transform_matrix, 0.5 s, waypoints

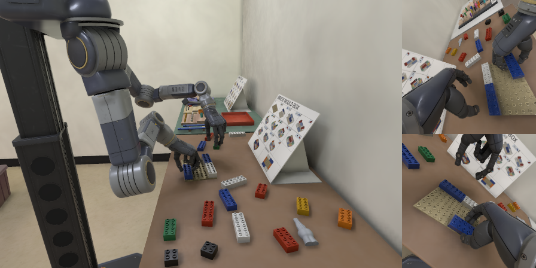R 339 -4 36, 3 3 -100, 98 -19 2, 32, tips 17 24 125, 24 71 125, 7 70 126, -10 43 56, -22 42 51. L 483 59 107, 0 1 -100, -12 99 1, 58, tips 15 -10 125, 24 -84 125, 6 -83 125, -10 -41 66, -22 -40 59. Base. Camera 97 -820 465, 33 89 -32, 93 -36 -3
right matrix: 0.189 0.982 0.027 0.339 0.982 -0.189 0.025 -0.004 0.030 0.022 -0.999 0.036; gripper: 0.032; thumb: 0.017 0.024 0.125; index: 0.024 0.071 0.125; middle: 0.007 0.070 0.126; ring: -0.010 0.043 0.056; little: -0.022 0.042 0.051
left matrix: -0.993 -0.119 -0.003 0.483 -0.119 0.993 0.007 0.059 0.002 0.007 -1.000 0.107; gripper: 0.058; thumb: 0.015 -0.010 0.125; index: 0.024 -0.084 0.125; middle: 0.006 -0.083 0.125; ring: -0.010 -0.041 0.066; little: -0.022 -0.040 0.059
base: 0.000 0.000 0.000

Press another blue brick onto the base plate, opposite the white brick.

right matrix: 0.223 0.975 0.008 0.365 0.975 -0.223 0.007 -0.010 0.009 0.006 -1.000 0.055; gripper: 0.040; thumb: 0.016 0.019 0.125; index: 0.024 0.074 0.125; middle: 0.007 0.074 0.125; ring: -0.010 0.041 0.063; little: -0.021 0.040 0.057
left thumb: 0.015 -0.011 0.124; ring: -0.010 -0.041 0.067; little: -0.021 -0.039 0.059
